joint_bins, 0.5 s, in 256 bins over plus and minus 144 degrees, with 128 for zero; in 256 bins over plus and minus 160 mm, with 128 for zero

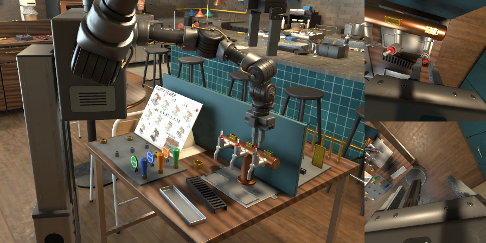R joints -22 146 45 103 -83 51 140, 436 -340 690, 0 0 -100, 0 -100 0, 110. L joints 87 0 -116 53 -67 13 -6, 624 95 245, 0 0 -100, 47 -88 0, 19. Torso joints 939. Base. Camera 140 -1113 817, 14 92 -36, 99 -15 2

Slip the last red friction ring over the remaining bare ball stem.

128 128 128 128 128 128 128 255 127 128 127 127 129 128 127 35 128 128 128 128
